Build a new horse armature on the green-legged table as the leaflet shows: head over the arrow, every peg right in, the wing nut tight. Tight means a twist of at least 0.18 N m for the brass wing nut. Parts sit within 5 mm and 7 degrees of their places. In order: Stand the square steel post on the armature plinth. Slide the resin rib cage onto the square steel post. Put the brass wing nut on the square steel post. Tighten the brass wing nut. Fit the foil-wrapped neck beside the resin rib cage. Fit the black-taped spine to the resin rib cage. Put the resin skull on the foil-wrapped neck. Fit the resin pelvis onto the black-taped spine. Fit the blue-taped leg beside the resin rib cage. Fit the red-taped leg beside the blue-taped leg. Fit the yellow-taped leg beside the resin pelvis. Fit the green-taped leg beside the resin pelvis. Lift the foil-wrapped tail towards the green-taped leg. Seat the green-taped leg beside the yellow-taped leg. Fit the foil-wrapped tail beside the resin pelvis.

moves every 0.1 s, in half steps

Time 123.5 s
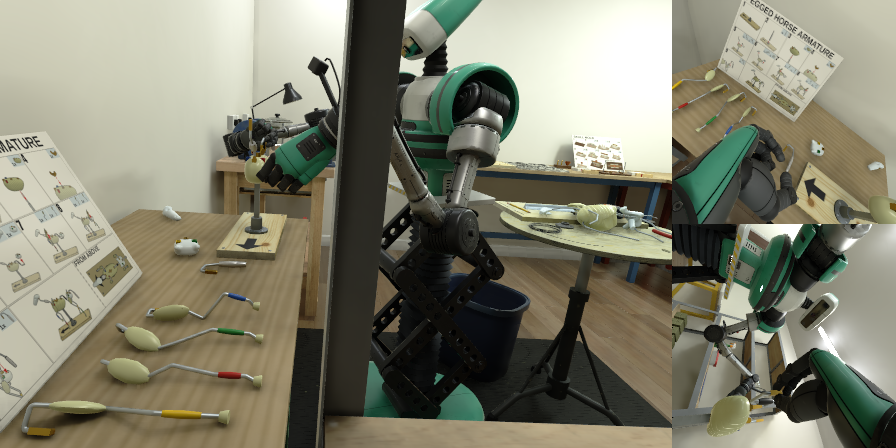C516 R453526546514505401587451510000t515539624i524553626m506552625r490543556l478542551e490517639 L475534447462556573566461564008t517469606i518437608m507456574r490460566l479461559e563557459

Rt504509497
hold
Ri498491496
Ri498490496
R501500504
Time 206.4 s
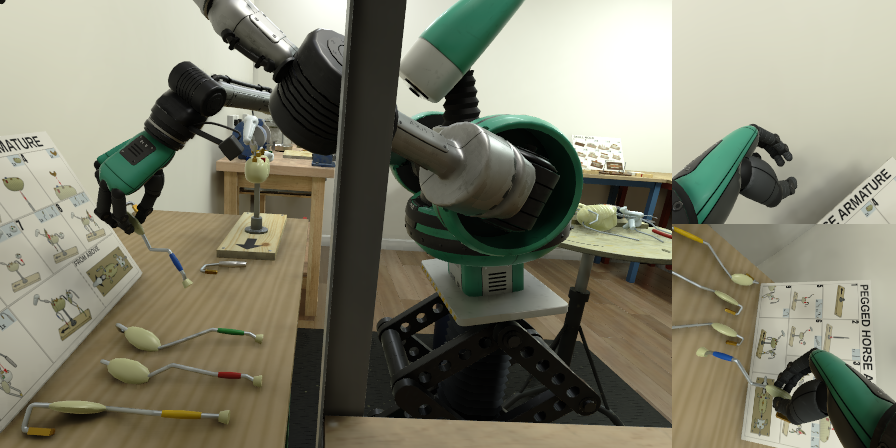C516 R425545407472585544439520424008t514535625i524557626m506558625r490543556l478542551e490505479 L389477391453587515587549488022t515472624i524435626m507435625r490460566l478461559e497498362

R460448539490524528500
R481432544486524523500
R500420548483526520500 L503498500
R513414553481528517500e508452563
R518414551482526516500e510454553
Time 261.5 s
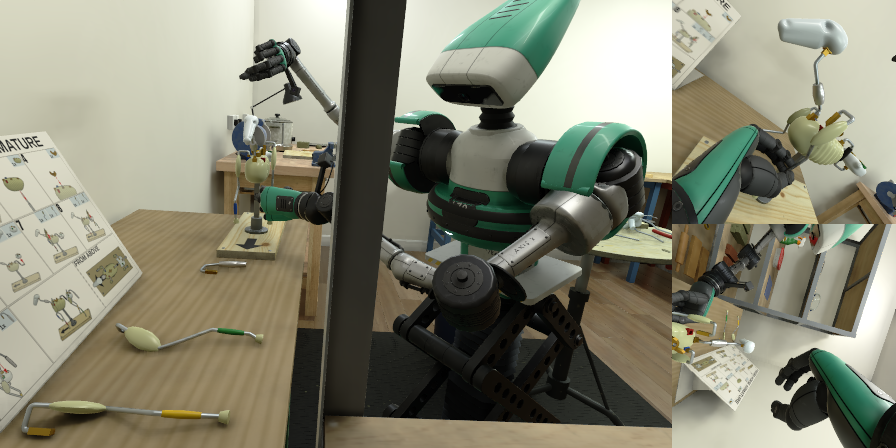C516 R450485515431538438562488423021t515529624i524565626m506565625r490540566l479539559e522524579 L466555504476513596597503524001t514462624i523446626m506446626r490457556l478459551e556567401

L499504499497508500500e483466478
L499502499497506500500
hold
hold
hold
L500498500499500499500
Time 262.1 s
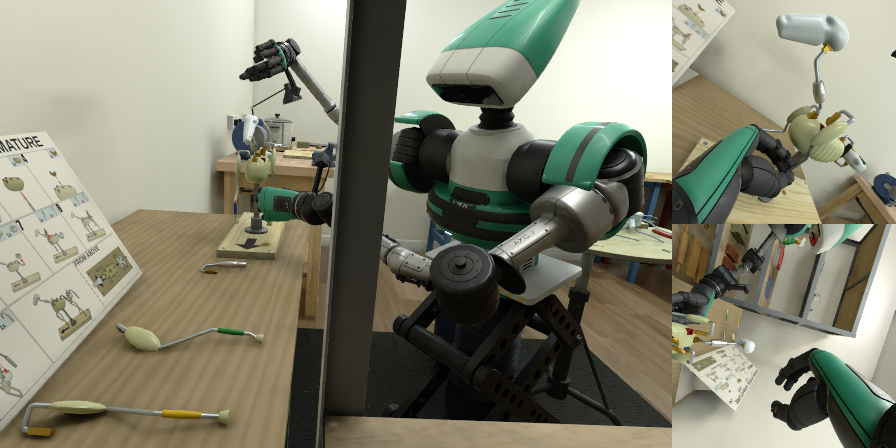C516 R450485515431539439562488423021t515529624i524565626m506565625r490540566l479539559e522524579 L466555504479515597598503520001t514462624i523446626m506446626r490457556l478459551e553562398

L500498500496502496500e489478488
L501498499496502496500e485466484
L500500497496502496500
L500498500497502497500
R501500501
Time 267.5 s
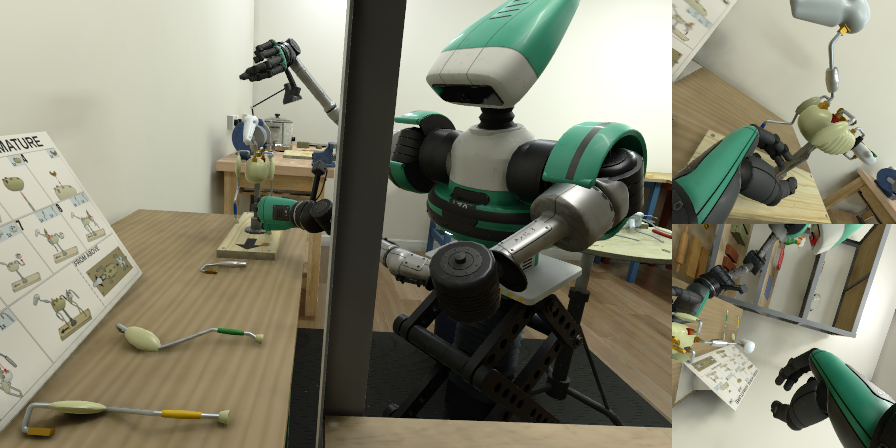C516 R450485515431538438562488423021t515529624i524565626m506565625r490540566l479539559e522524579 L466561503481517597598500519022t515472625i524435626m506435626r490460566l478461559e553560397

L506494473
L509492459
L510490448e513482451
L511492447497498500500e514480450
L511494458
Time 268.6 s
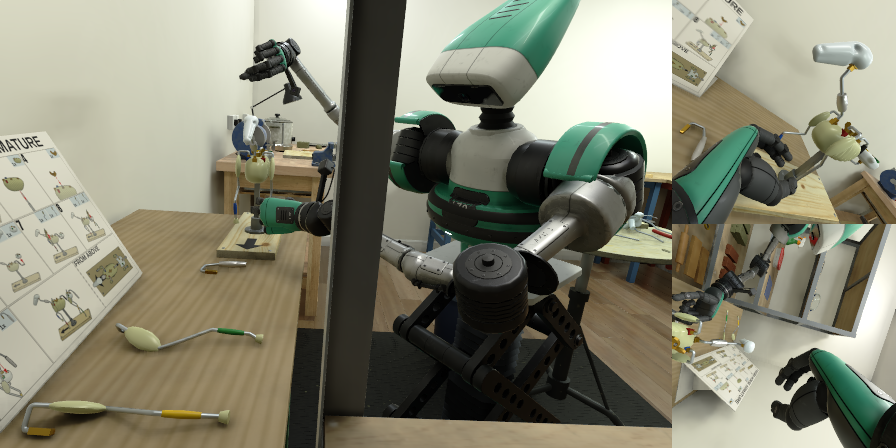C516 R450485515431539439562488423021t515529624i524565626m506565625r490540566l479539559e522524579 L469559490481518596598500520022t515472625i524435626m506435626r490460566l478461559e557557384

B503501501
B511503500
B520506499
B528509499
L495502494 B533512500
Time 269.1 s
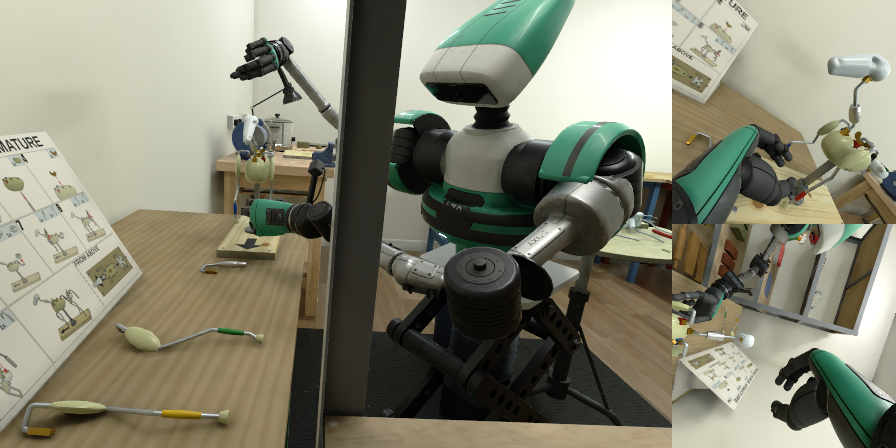C516 R444485508431538438562488423021t515529624i524565626m506565625r490540566l479539559e518524573 L464559483481518596598500520022t515472625i524435626m506435626r490460566l478461559e552557378

B538513499
B539513498
B539512499
B535511499
B530510499
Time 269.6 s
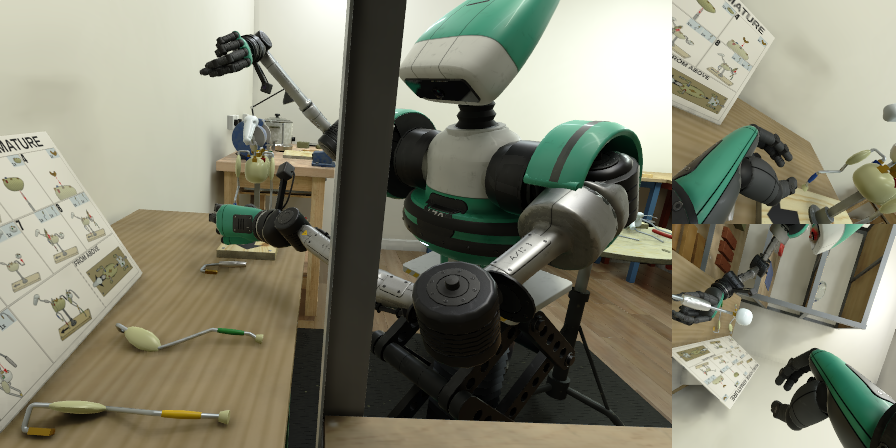C516 R432486493431539439562488422021t515529624i524565626m506565625r490540566l479539559e506524558 L451559468481518596598500519022t515472625i524435626m506435626r490460566l478461559e540557363

B522507499
B513504500
hold
hold
hold
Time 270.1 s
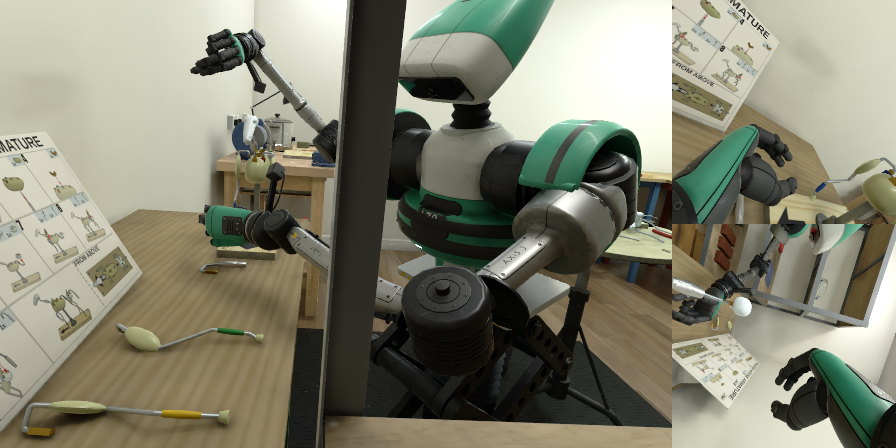C516 R429485490431538439562488422021t515529624i524565626m506565625r490540566l479539559e502524553 L449559465481518596598500519022t515472625i524435626m506435626r490460566l478461559e535557358

hold
hold
hold
hold
hold
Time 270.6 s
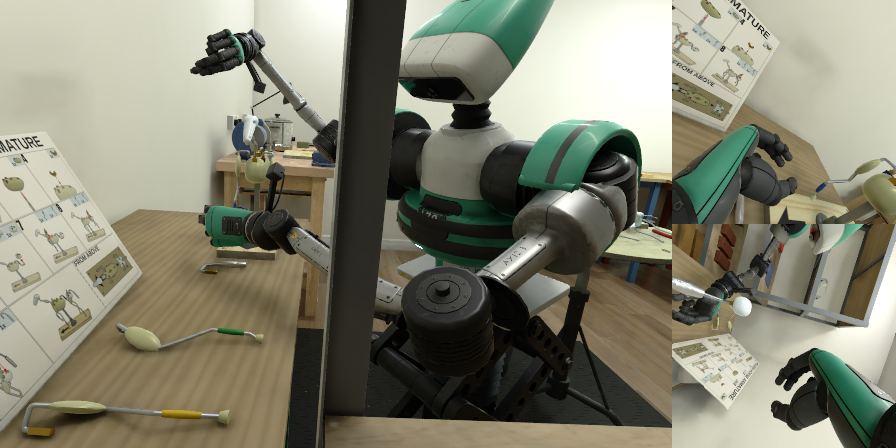C516 R429485490431538439562488422021t515529624i524565626m506565625r490540566l479539559e502524553 L448559464481518596598500519022t515472625i524435626m506435626r490460566l478461559e535557358

R509494495503498503500t500495500i500505500m500504500 L505504490501498501500
R518488484508496506500t500492500i500508500m500508500 L508510479505496503500
R534480472513492512500 L516518461508492503500
R547472463520488517500 L524522449510486505500
R559464455524484521500 L532526442507482505500
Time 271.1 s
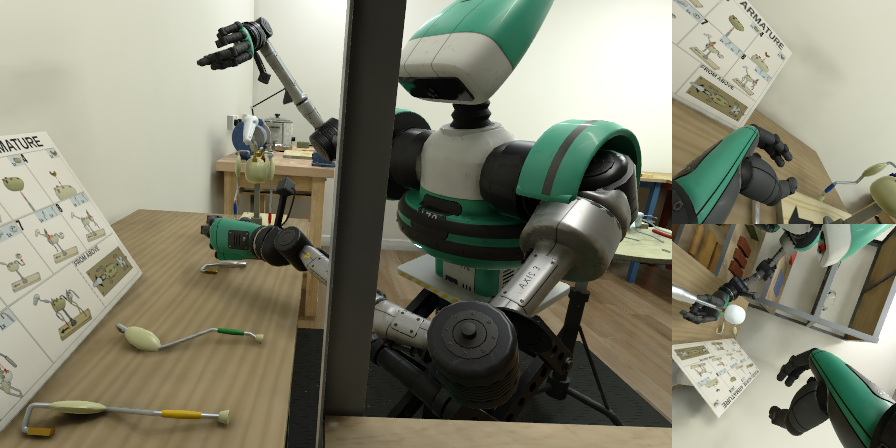C516 R437481484431539439567502426036t515521624i524572626m506573625r490540566l479539559e500523552 L452563456474513596596502526022t515472625i524435626m506435626r490460566l478461559e544566356

R564460451526484523500 L533524447505482503500
R565458447527484524500 L526518460504486502500
R565458447527484524500 L518514476501490501500
R565460447528482523500 L509508486500494500500
R565460450527482521500 Le504500496
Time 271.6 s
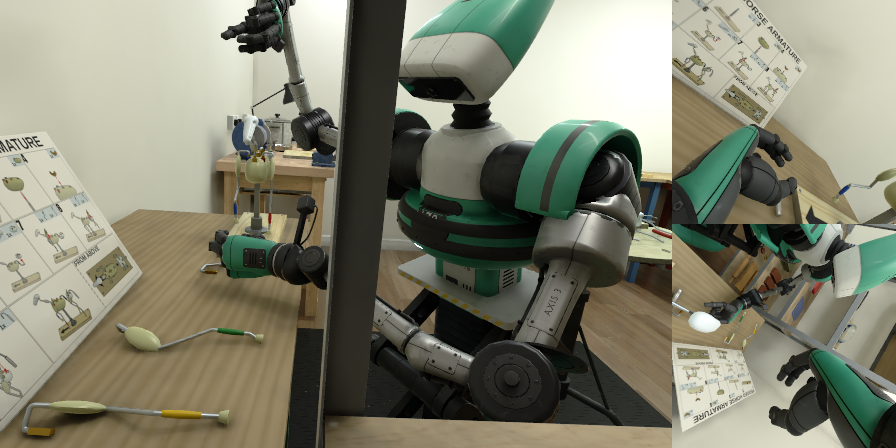C516 R453471471432539439573534440037t515521624i524573626m506573625r490540566l479539559e487516544 L456566448464511593593502536022t515472625i524435626m506435626r490460566l478461559e557577355

R567460448527482524500
R567460448527484524500
R562464447527486521500e456434430 L501498501
R555470445527488519500e468432432
R542484441529494514500e475438433
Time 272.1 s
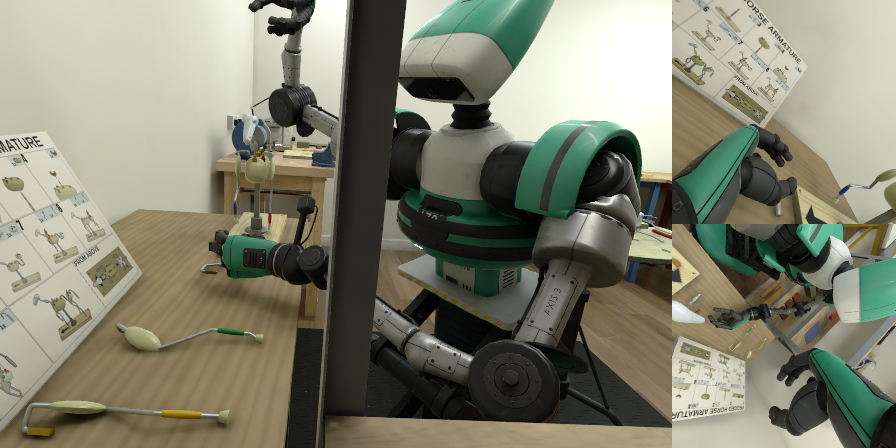C516 R468463458431541440570559461037t515521624i524573626m506573625r490540566l479539559e474502527 L456566448464511593593502536022t515472625i524435626m506435626r490460566l478461559e557576355

R523500436531502507500e482446438
R504518432530512500500e492448446
R488532430531520496500e500456457
R481538428530524495500e503456455
R480540427530524495500e503456449
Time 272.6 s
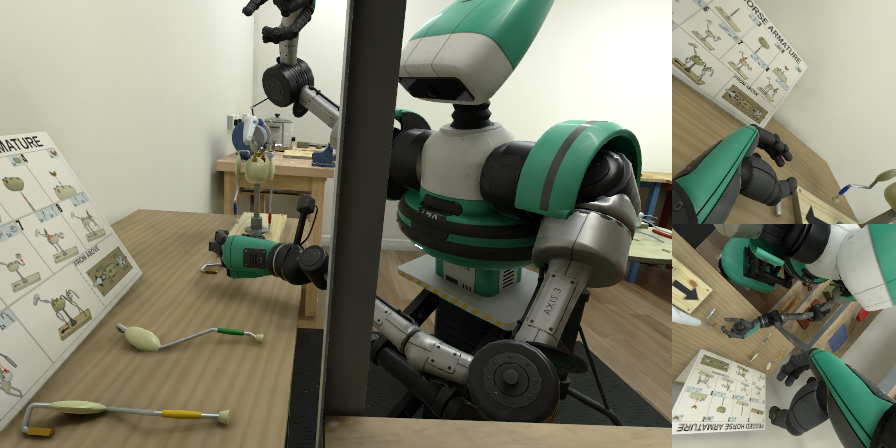C516 R467469441425556464566568469037t515521624i524573626m506573625r490540566l479539559e472489513 L456566448464511593593502536022t515472625i524435626m506435626r490460566l478461559e557576355

R479542425530524495500e503458444
R477540426532524493500e502460434
R479542428530524492500e507460430
R477542426529524493500e510462424 L500500500
R477542426530524495500e513466416
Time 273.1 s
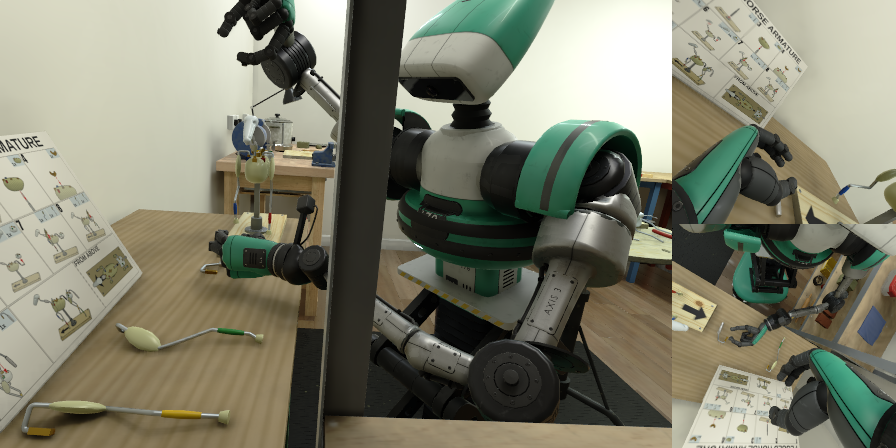C516 R461480424425566497565572474037t515521624i524573626m506573625r490540566l479539559e473478496 L456566448464511593593502536022t515472625i524435626m506435626r490460566l478461559e557576355

R477542426530524495500e514474407
R477542426530524495500e518478403
R477544426527522494500e524484404
R479552428517522492500e518498412
R480562429506524492500e507516424
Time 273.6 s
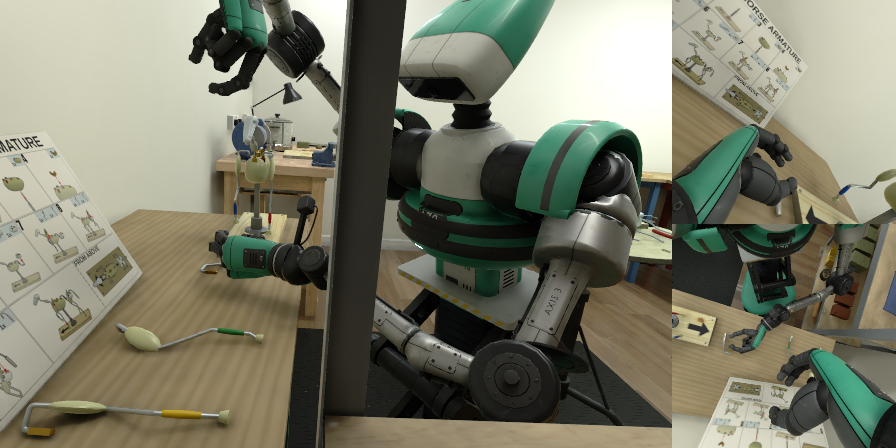C516 R456490408432568526564573477037t515521624i524573626m506573625r490540566l479539559e478473472 L456566448464511593593502536022t515472625i524435626m506435626r490460566l478461559e557576355

R480572432493524493500e492528446
R480580432485522492500e484534464
R481586434476522492500e477536477
R483588432474524491500e477540483
R483590432472524490500e477542489
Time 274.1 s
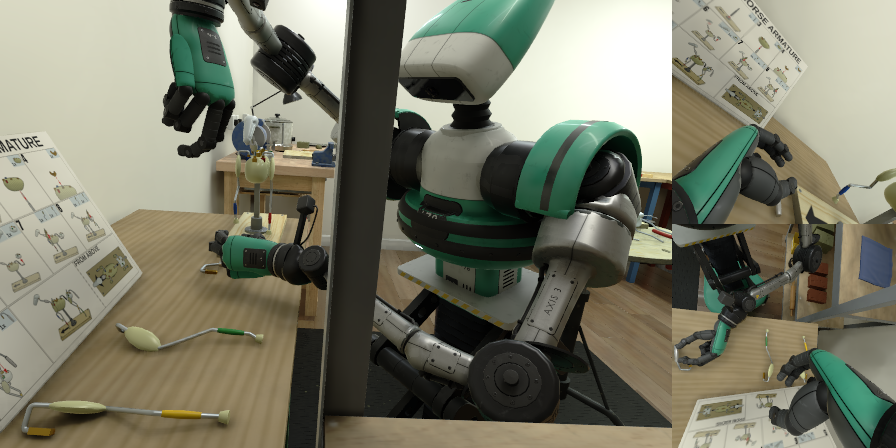C516 R451513389445578530562563452037t515521624i524573626m506573625r490540566l479539559e475482461 L456566448464511593593502536022t515472625i524435626m506435626r490460566l478461559e557576355

R481588431472524490500
R481588434471524491500
R481588434472524493500
R482590435472524493500
R483590432471524491500e484546488
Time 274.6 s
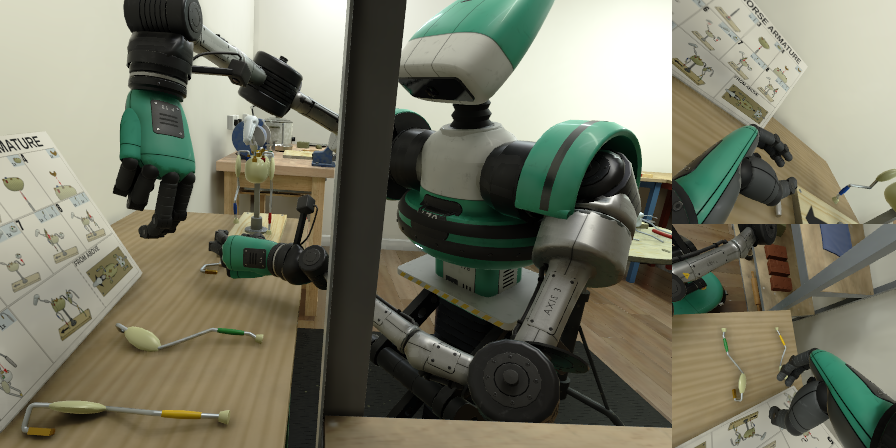C516 R446536372456587523552545428037t515521624i524573626m506573625r490540566l479539559e470493456 L456566448464511593593502536022t515472625i524435626m506435626r490460566l478461559e557576355

R483588432471524491500e485548486
R481588434472522490500e491546481
R482590435472522490500e491552478
R482588435472524493500
R484582440473524494500
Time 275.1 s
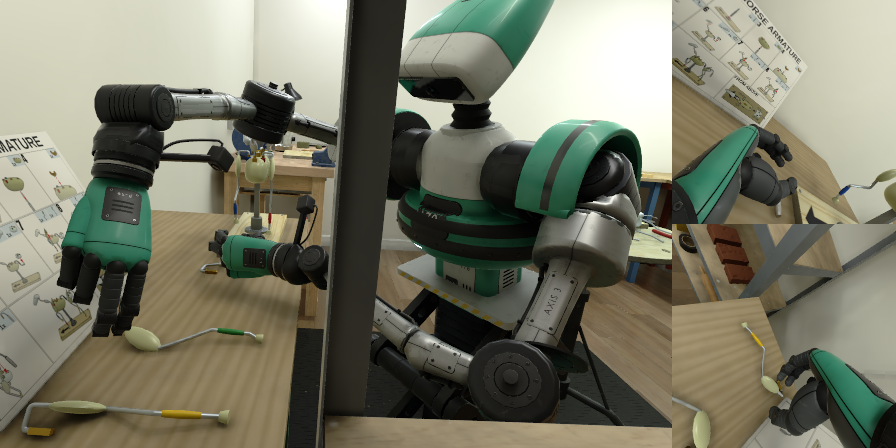C516 R442559355467594511538524410037t515521624i524573626m506573625r490540566l479539559e468506450 L456566448464511593593502536022t515472625i524435626m506435626r490460566l478461559e557576355

R487572447475520493500
R491554460481514493500
R492534473486510496500
R495516486
hold
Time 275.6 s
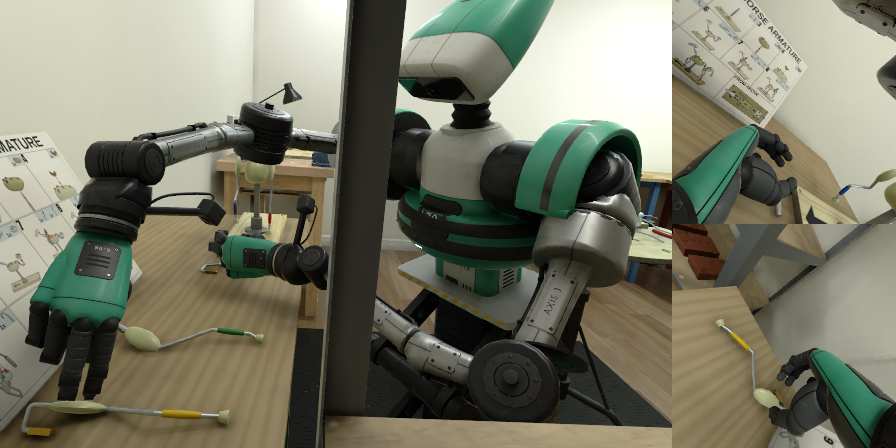C516 R440569347471596503529512405037t515521624i524573626m506573625r490540566l479539559e468515447 L456566448464511593593502536022t515472625i524435626m506435626r490460566l478461559e557576355

hold
hold
hold
R499504501
R497512500
R493526501
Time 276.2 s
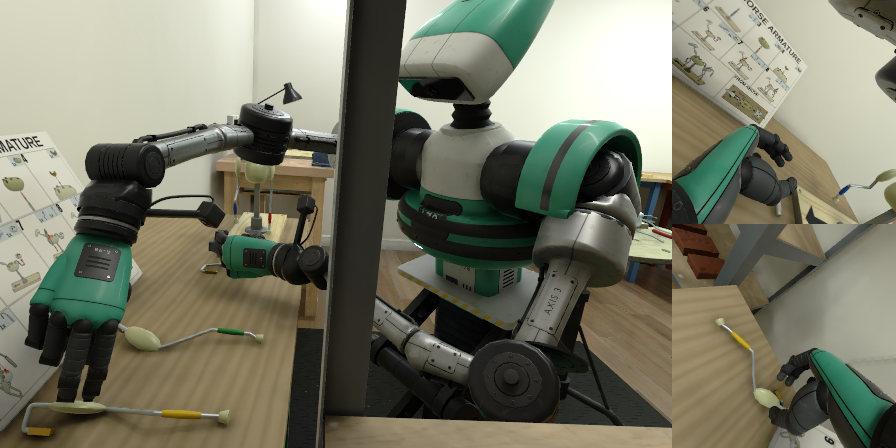C516 R439570347471596503529512405037t515521624i524573626m506573625r490540566l479539559e468515447 L456566448464511593593502536022t515472625i524435626m506435626r490460566l478461559e557576355

R493534501
R491534502
R493528501
R493524501e502508493
R494518500
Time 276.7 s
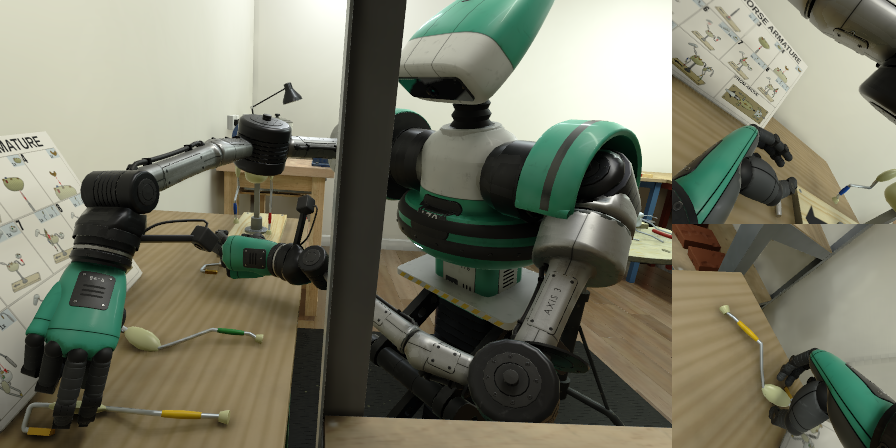C516 R437578347471596503529512405037t515521624i524573626m506573625r490540566l479539559e468520446 L456566448464511593593502536022t515472625i524435626m506435626r490460566l478461559e557576355

R496512501
R499508501
hold
R499506501501500499500
Rt500504500i500497500m500497500
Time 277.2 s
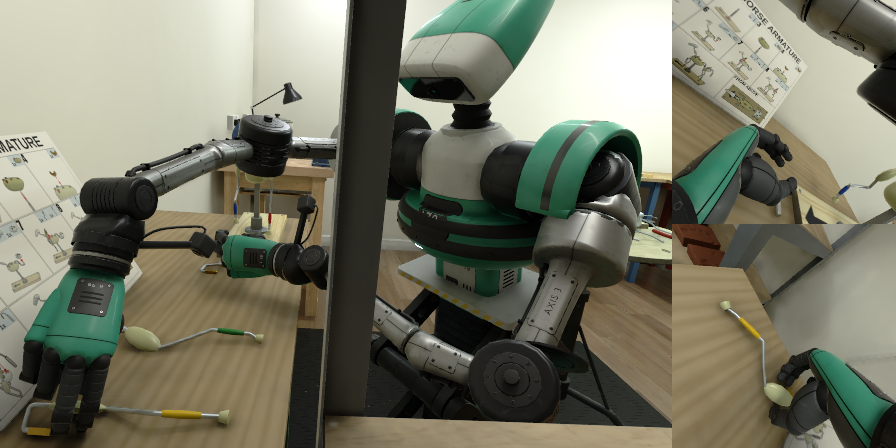C516 R437579347471596502529511405037t515521624i524572625m506573625r490540566l479539559e469520445 L456566448464511593593502536022t515472625i524435626m506435626r490460566l478461559e557576355

Rt500506500i500495500m500495500
Rt500506500i500495500m500495500
Rt500505500i500494500m500495500
Rt500504500i500494500m500495500
Rt500504500i500495500m500495500
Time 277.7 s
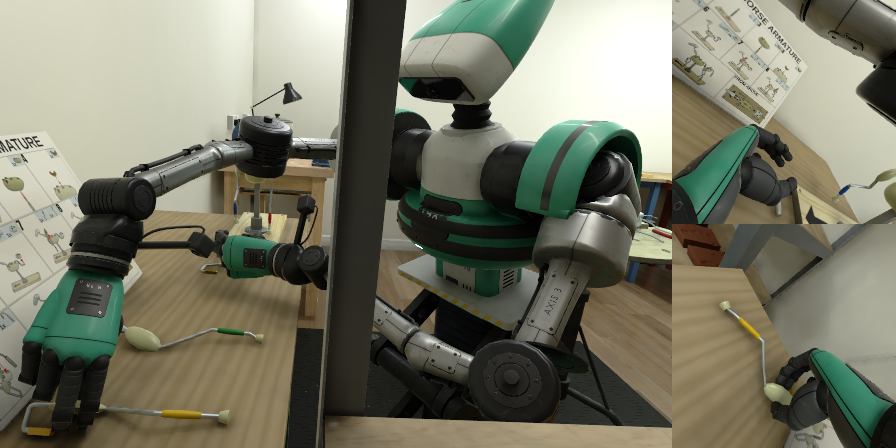C516 R437580346472596502530511405023t515528624i524566626m506566625r490540566l479539559e469521445 L456566448464511593593502536022t515472625i524435626m506435626r490460566l478461559e557576355

Rt500504500i500494500m500495500
Rt500504500i500494500m500495500
Rt500504500i500494500m500495500
Rt500500499i500499500m500494500
Rt500504499i500498499m500499499
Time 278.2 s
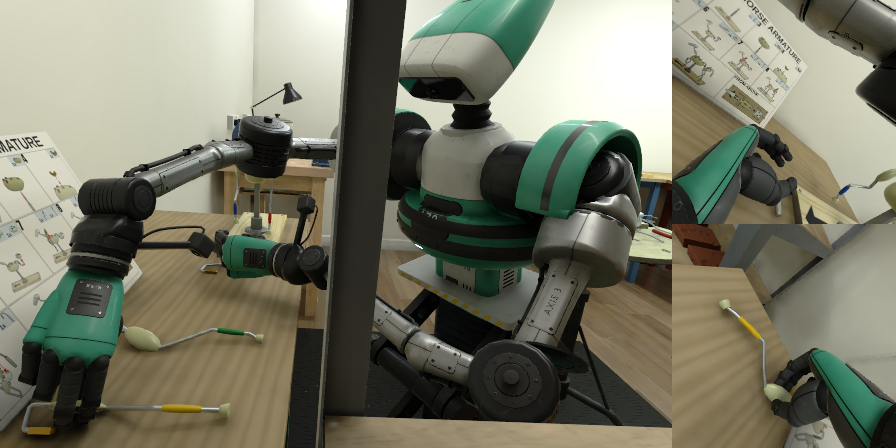C516 R437580347472596503529511405014t515531625i524560626m506560626r490540566l479539559e469521445 L456566448464511593593502536022t515472625i524435626m506435626r490460566l478461559e557576355

Rt501509497i499496498m500498498r500500498l500501499
Rt501515496i499494498m500497497r500500497l500500497
Ri499494498m500495498l501500497
Rm500495498r500500497l501500497
Rr500500497l501501497
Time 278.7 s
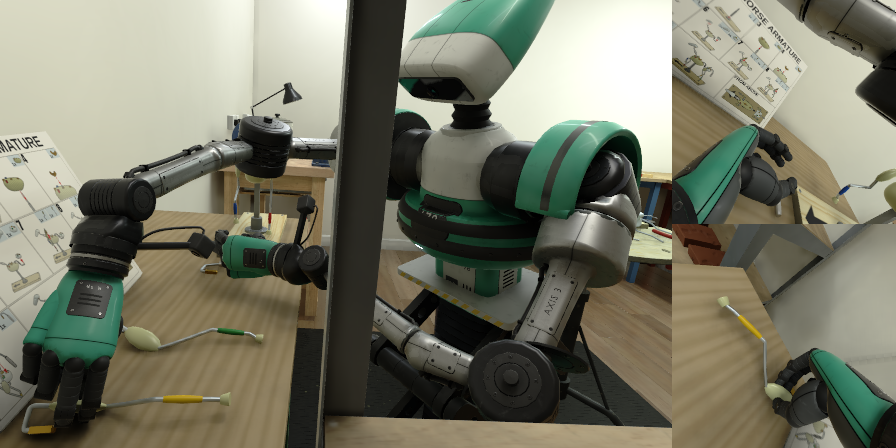C516 R437580347472596503530512405011t515533624i524559625m506559625r490540563l479539556e469521445 L456566448464511593593502536022t515472625i524435626m506435626r490460566l478461559e557576355

hold
Rt502512496r500500497l500500498
R500500500r500500497l500500498
hold
R500498500 L501494501503500500500
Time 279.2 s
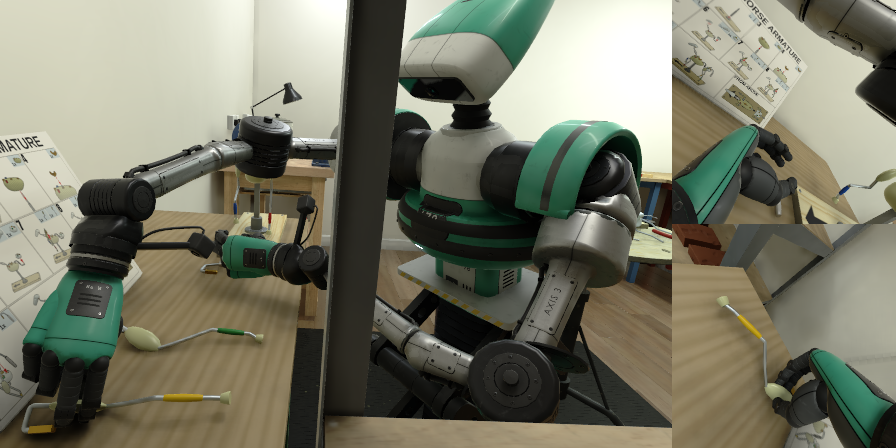C516 R437580347472596503530512405010t515534624i524559625m506559625r490540559l479540553e469521445 L456566448464511593593502536022t515472625i524435626m506435626r490460566l478461559e557576355

R500494500t501508498i499496499m500497499r500501498l500501498 L504484504507500502500
R500482500 L514474504513500502500
R501466499 L528464502520500504500
R503446497500500503500r499501499l500501499 L546466491527500506500
R506426492498498504500 L562474477529500506500
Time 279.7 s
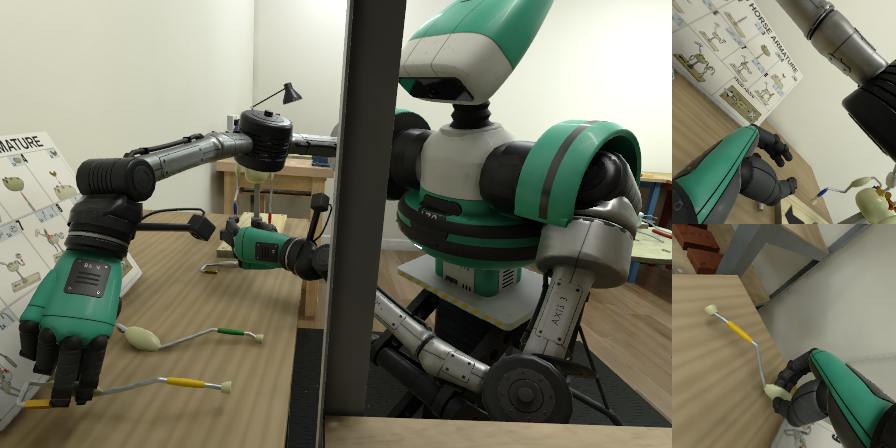C516 R437572346471596503530512405009t515534624i524559625m506559625r490541556l478541551e469518445 L463558448464495593593499536022t515472625i524435626m506435626r490460566l478461559e562581357

R509410489498494507500 L570492464529500506500
R512402484498490510500i499495499m500497499r500502499e515452492 L569506457527500506500
R515398481497490511500e518450490 L556516461524500506500
R515394478496490514500e522454486 L538516471517500504500
R515394481496490514500e523458487 L522512483510502502500
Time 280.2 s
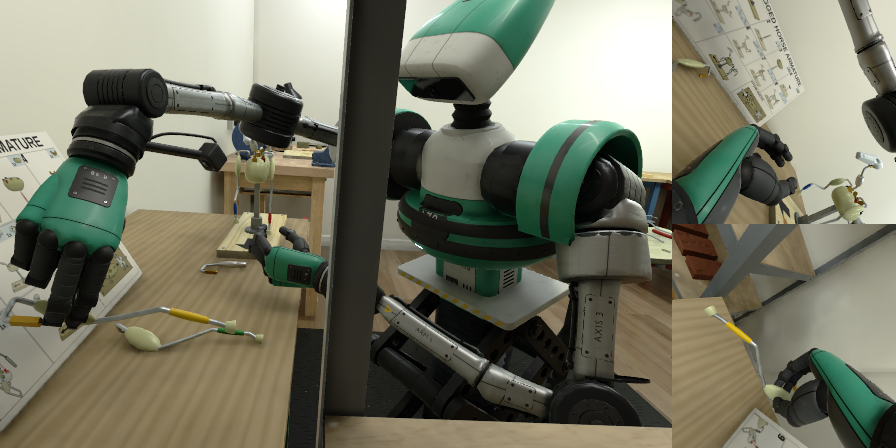C516 R440547342461592498536513408009t515534624i523559626m507558625r490543556l478542550e472507444 L477559438464476590593495536022t515472625i524435626m506435626r490460566l478461559e585589360

R515394481495488515500e525458486 L509506492504502502500
R515394484493490517500e523458493
R521394487492490518500e521454500
R523396493492490521500e518452508
R524396494489492523500e515450514
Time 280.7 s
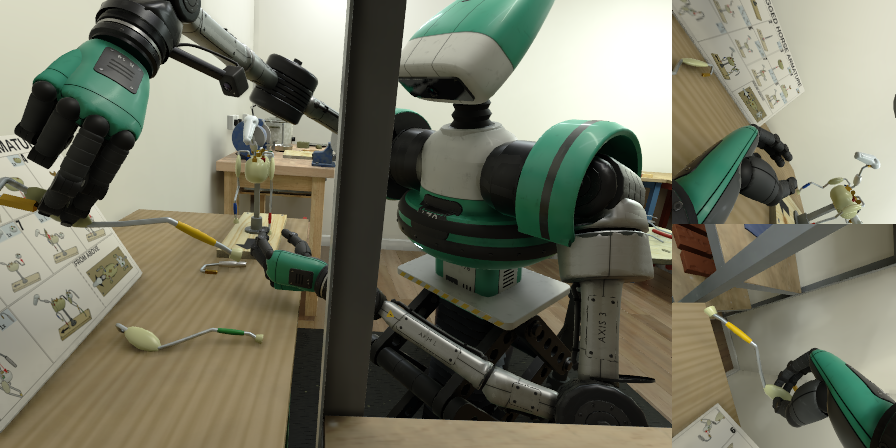C516 R444520338448584488542513410009t515534624i523558626m507558625r490543556l478542550e478495442 L477560438465475590594495535022t515472625i524435626m506435626r490460566l478461559e587589360

R526398499487494525500e512450522
R528400504484494525500e507448532
R532408512483496526500
R536414522481498527500
R537424529481500527500
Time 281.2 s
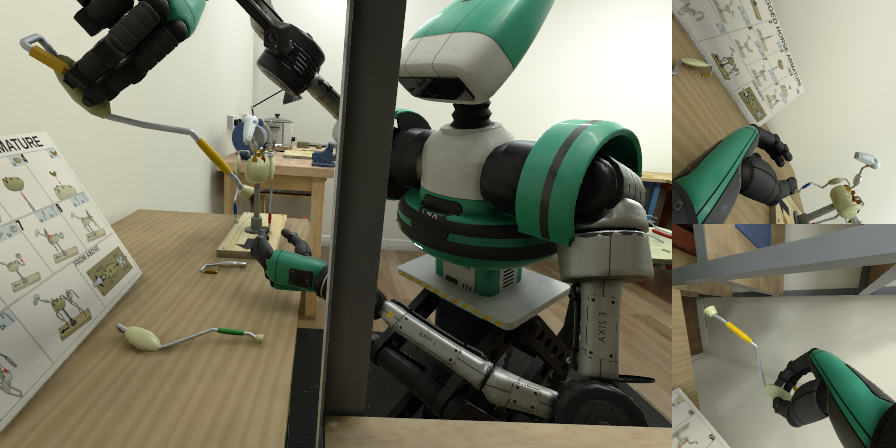C516 R452496341430567475542510410009t515534624i523558626m507558625r490543556l478542550e479482452 L477560438465475590594495535022t515472625i524435626m506435626r490460566l478461559e587589360

R535432530480500526500
R530446524483500520500t502509497
R520462517488500513500t502511497i499494498m499496499e509472535
R511478509494500508500t502509497i500495498m499497499
R504492504t501508498
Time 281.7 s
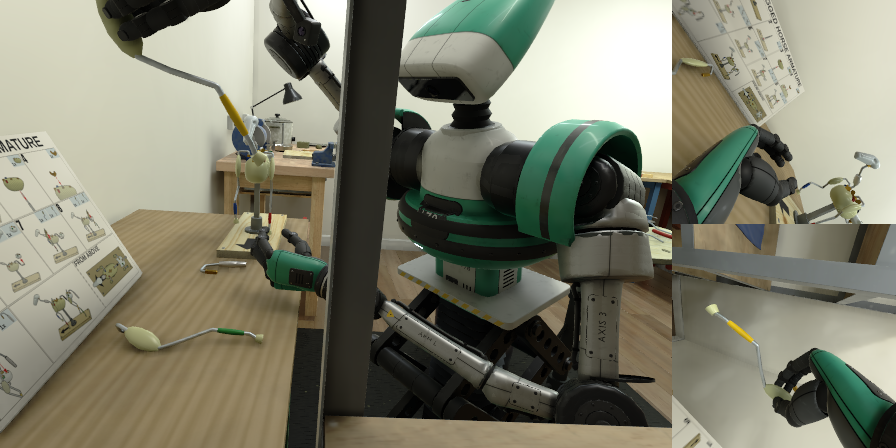C516 R457485345422553469541506409009t515534624i524558625m506558625r490543556l478542550e481474463 L477560438465475590594495535022t515472625i524435626m506435626r490460566l478461559e587589360

Rm500498499
hold
Ri499496499
hold
B499498500
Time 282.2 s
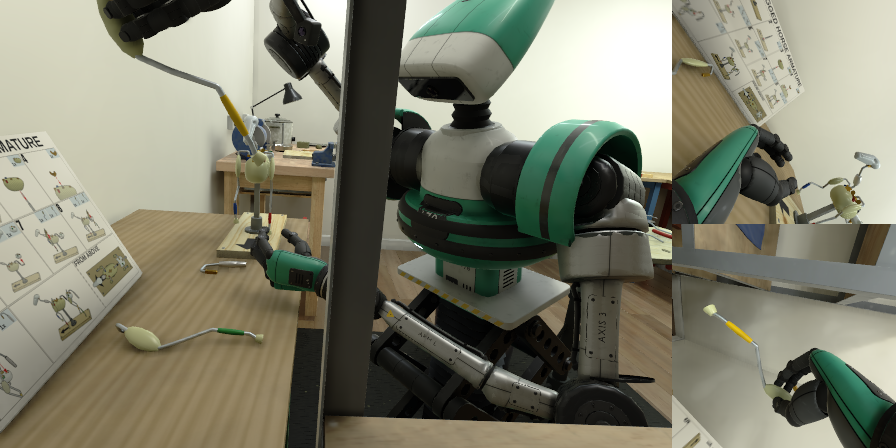C516 R457485345422554469541506409009t515534624i524559625m506559625r490543556l478542550e481474463 L477560438465475590594495535022t515472625i524435626m506435626r490460566l478461559e587589360

B496495500
B492491500
B488487500
B485483501
B482479501
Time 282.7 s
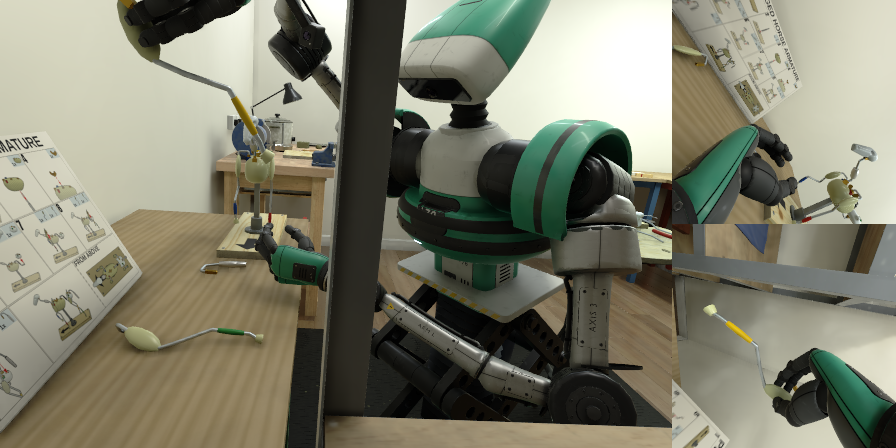C516 R458485353422554469541506409009t515534624i524559626m506559625r490543556l478542550e482474469 L478560445465475590593495535022t515472625i524435626m506435626r490460566l478461559e588589367

B480475500
B477472500
B474469501
B470466501
B468463501
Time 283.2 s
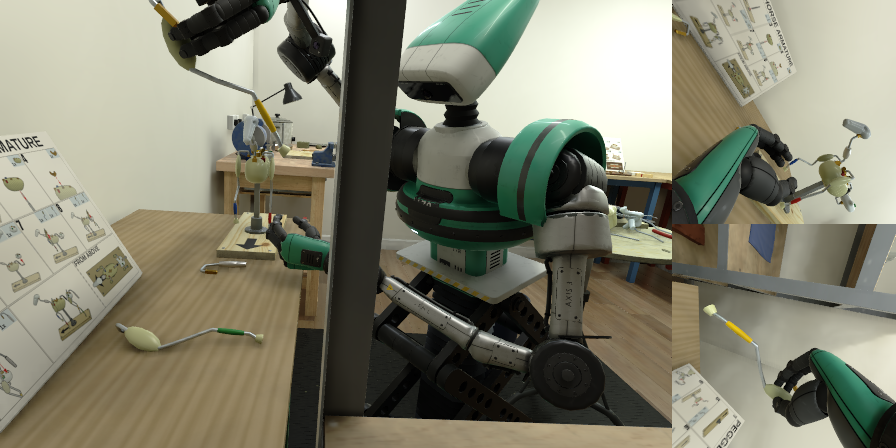C516 R461485372422554468541506409009t515534624i524559626m506559625r490543556l478542550e484474488 L481560465465475590593495535022t515472625i524435626m506435626r490460566l478461559e590589385

B466461500
B464458500
L499500501 B463456501
B462454501
B460453501
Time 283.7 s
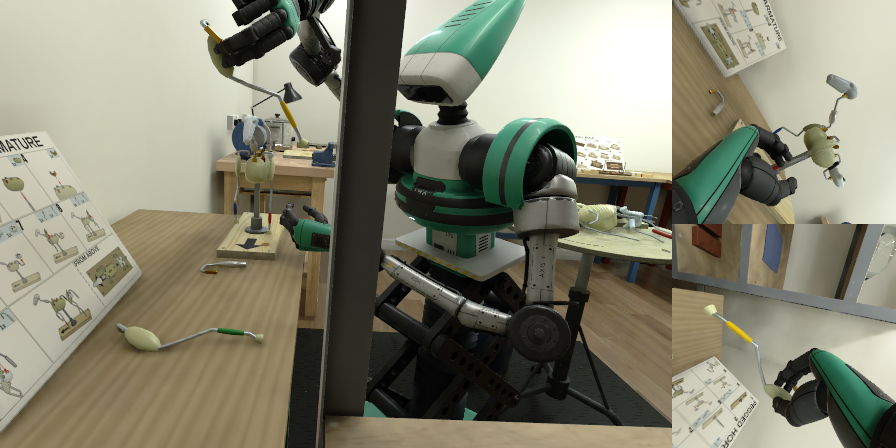C516 R464485401422554468541506409009t515534624i524559626m506559625r490543556l478542550e487474516 L484560494464475590593495536022t515472625i524435626m506435626r490460566l478461559e594589413

B458452501
R505498503 B459451502
B457450499
B457450501
B458450501
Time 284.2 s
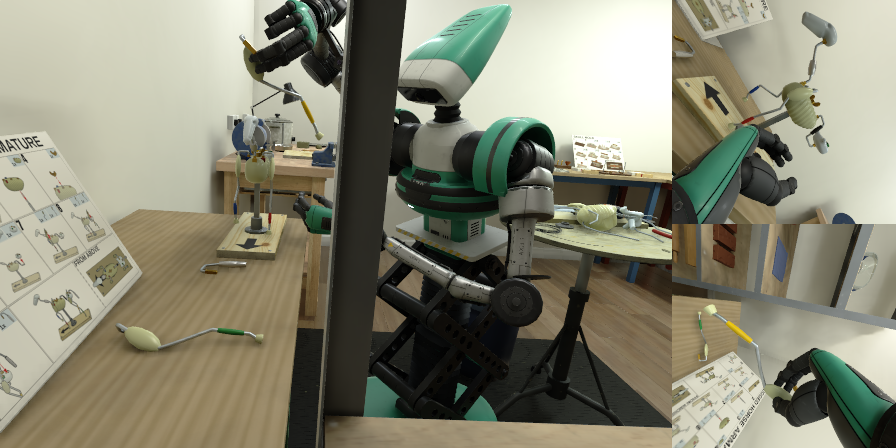C516 R469484434422553468541506409009t515534624i524559626m506559625r490543556l478542550e491473550 L489559526464475590593495536022t515472625i524435626m506435626r490460566l478461559e598589447

B460452501
B461454501
B461456501
B462457501
B464458501
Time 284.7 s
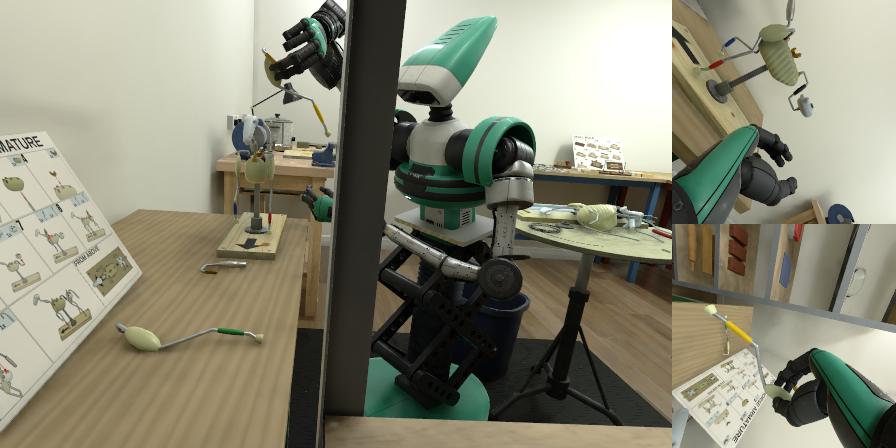C516 R473485463422554468542506409009t515534624i524559626m506559625r490543556l478542550e494474581 L492559556464475590593495536022t515472625i524435626m506435626r490460566l478461559e601589478

B466459501
B468462500
B470466500
B473469501
B476471501
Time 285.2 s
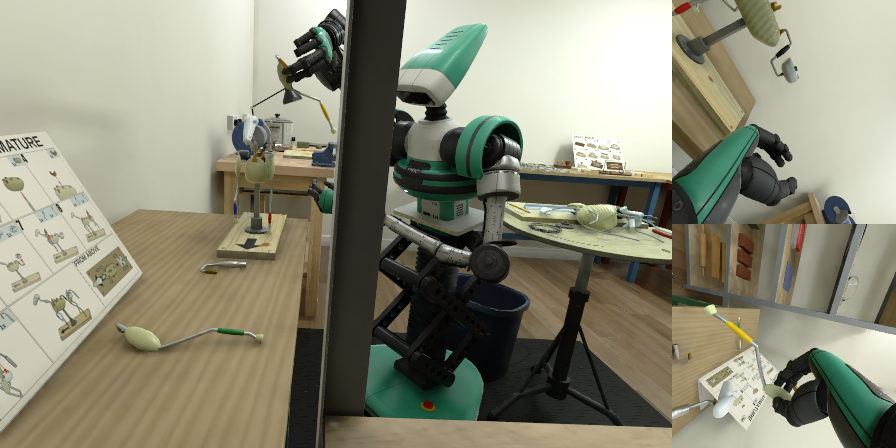C516 R476484487422553467542506409009t515534624i524559626m506559625r490543556l478542550e497474604 L495559579464475590593496536022t515472625i524435626m506435626r490460566l478461559e605589501

B477472500
B480477500
B485483500
B489487501
Ri499494498m500498500 B492491500
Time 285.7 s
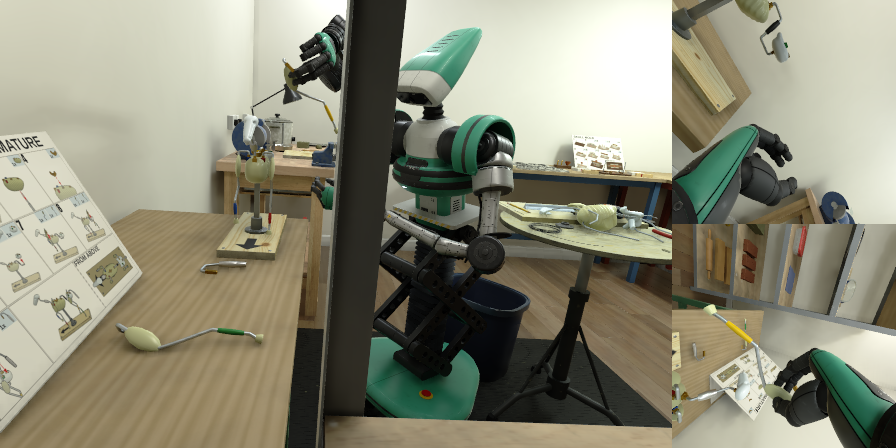C516 R478485498422554467542506410009t515534624i524559626m506559625r490543556l478542550e499474616 L496559591463475590593495537022t515472625i524435626m506435626r490460566l478461559e607589515

B495494500
hold
hold
hold
hold
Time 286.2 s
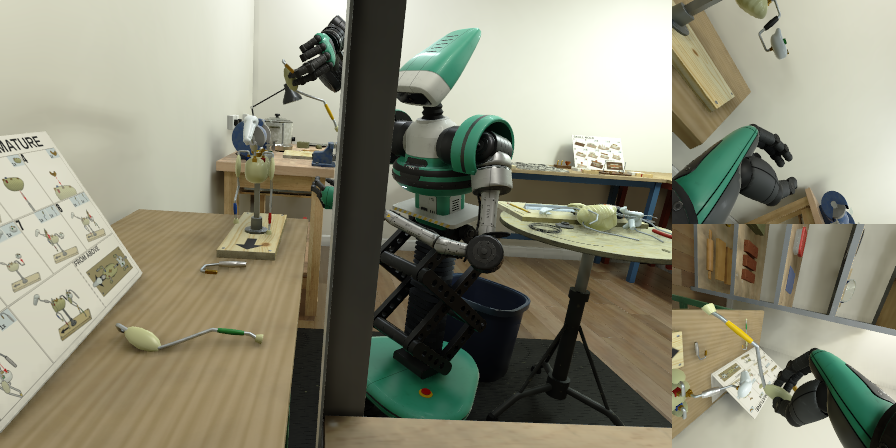C516 R477485500422554468542506410009t515534624i524558625m506559626r490543556l478542550e499474618 L496560593463475590593495537022t515472625i524435626m506435626r490460566l478461559e607589517

hold
R505496506496498501500
R509490508491494502500
R515480511486488505500
R519472515480484505500
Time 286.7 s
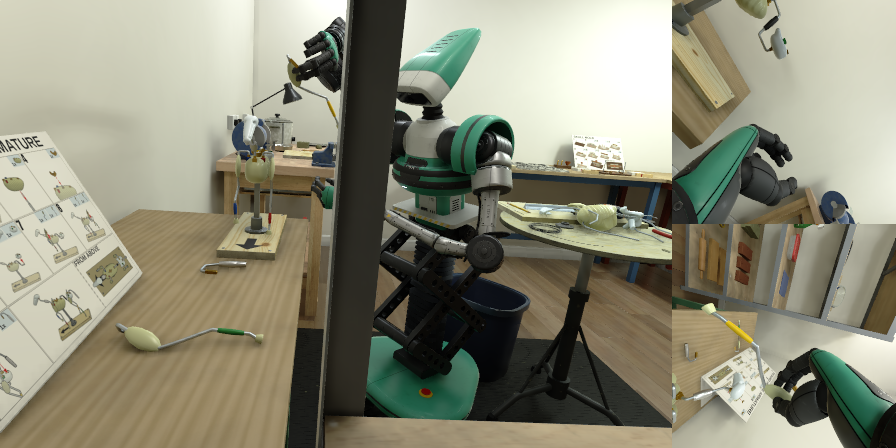C516 R480482501423549459547501412009t515534624i524558625m506559626r490543556l478542550e498474622 L496559593464475590593495536022t515472625i524435626m506435626r490460566l478461559e607589517

R526466520476480506500
R528462523471478507500
R530460521470476508500
R529460520470476508500t502510497m500497498e485510549
R529462520473476508500t502509497
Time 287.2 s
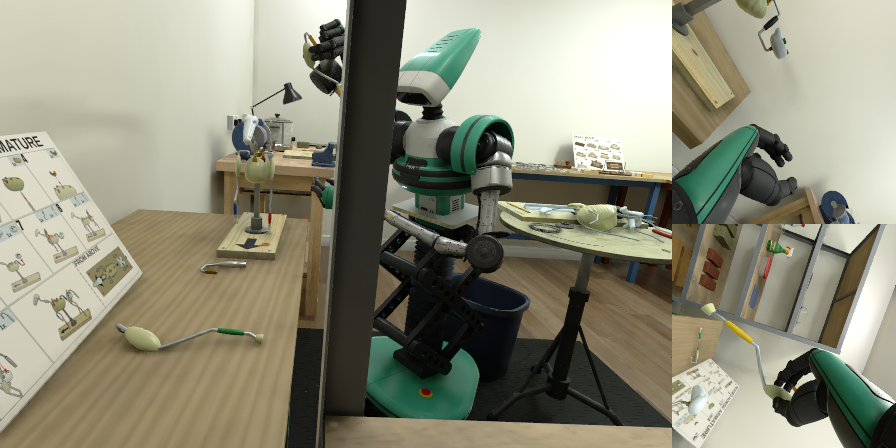C516 R487471505431530435564484425009t515534624i524558625m506559625r490543556l478542550e493476634 L496560593464475590593495536022t515472625i524435626m506435626r490460566l478461559e607589517

R529462520473476508500t502508498m500497499
R529462520470476508500
R527466521470476508500t501510497
R523482528472476511500t502511496m499496498
R515500538475478514500t502513496i498493498 L500500500
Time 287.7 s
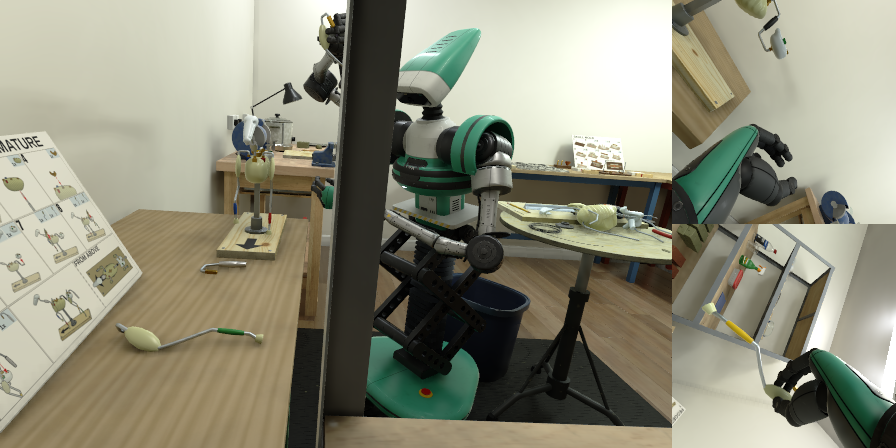C516 R494462511444506417579474445009t515535624i524558625m506558625r490543556l478542550e487483643 L496559593464475590593495536022t515472625i524435626m506435626r490460566l478461559e607589517

R504528553478480520500t502512496 L499492496499502496500
R495550563480482526500t502513496i498492497m500495498 L498478489496504493500
R488566570481482527500 L496456477492508485500
R485574573481482530500 L496438469491510478500
R482576573481482530500 L495424459489512472500
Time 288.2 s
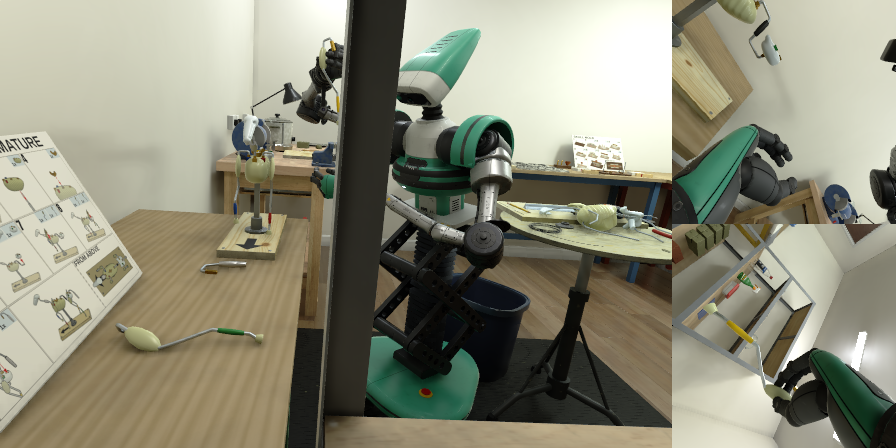C516 R493472526458482411590484460008t515535624i524558625m506558625r490543556l478542550e480503659 L495551589466482592594488533022t515472625i524435626m506435626r490460566l478461559e599579502

R479576570484484530500 L494418454486514469500e447350389
R471562558484484530500 L493416450485516471500e461336406
R462544542484484530500 L496420447487516474500e482328422
R448524517486484529500 L494434439493512480500e505336442
R439508498488486529500 L491444430495508486500e523366463
